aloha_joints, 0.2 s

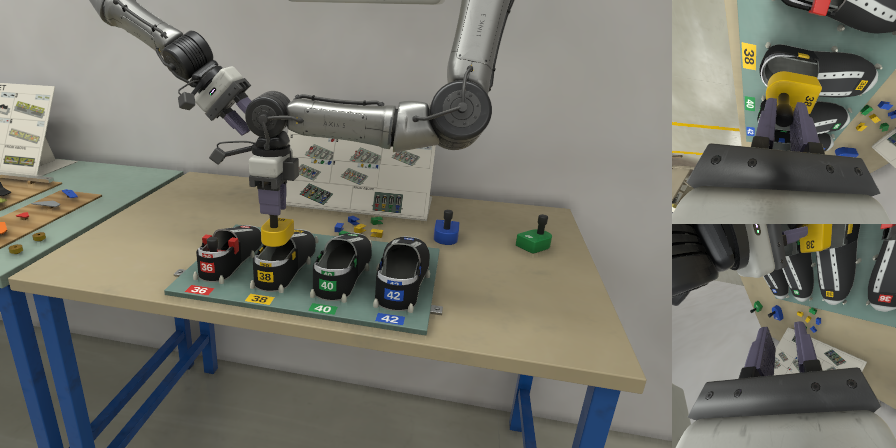R joints -5 77 -57 140 60 -28 48, 161 -204 309, 0 70 -71, 0 -71 -70, 27. L joints 27 0 -83 91 27 -94 -6, 263 -119 177, 0 0 -100, -100 0 0, 20. Torso joints 611. Base. Camera 1134 217 538, -89 -22 -39, -24 97 2
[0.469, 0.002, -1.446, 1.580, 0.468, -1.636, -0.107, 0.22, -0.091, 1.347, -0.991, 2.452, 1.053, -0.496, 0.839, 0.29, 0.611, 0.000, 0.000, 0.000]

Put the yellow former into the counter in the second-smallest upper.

[0.471, -0.016, -1.447, 1.505, 0.464, -1.583, -0.133, 0.00, -0.091, 1.347, -0.991, 2.452, 1.053, -0.495, 0.838, 0.29, 0.611, 0.000, 0.000, 0.000]
